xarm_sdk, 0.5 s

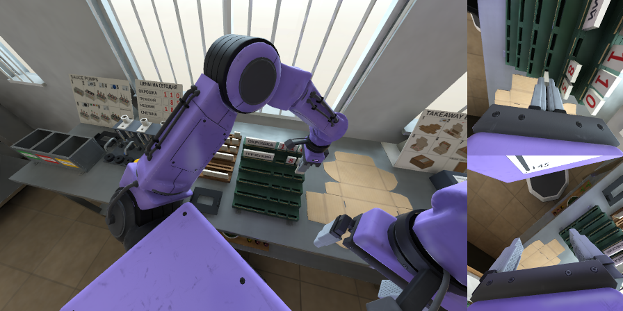R 258 -76 381, 0 0 -100, 0 100 0, 94. L 539 92 193, -1 0 -100, 84 54 0, 7. Base. Head 43 51. Camera 106 52 693, 46 43 -78, 68 -73 0
right.set_servo_cartesian([257.9, -75.7, 381.0, 180.0, 0.0, 180.0])
right.set_gripper_position(850)
left.set_servo_cartesian([538.9, 92.4, 192.7, -179.8, -0.4, 122.6])
left.set_gripper_position(62)
base.move(0.0, 0.0, 0.0)
head.move(43.1, 51.1)

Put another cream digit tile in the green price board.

right.set_servo_cartesian([257.7, -75.2, 381.0, 179.9, -0.1, 180.0])
left.set_servo_cartesian([543.8, 87.5, 172.5, -179.9, -0.1, 120.8])
left.set_gripper_position(0)
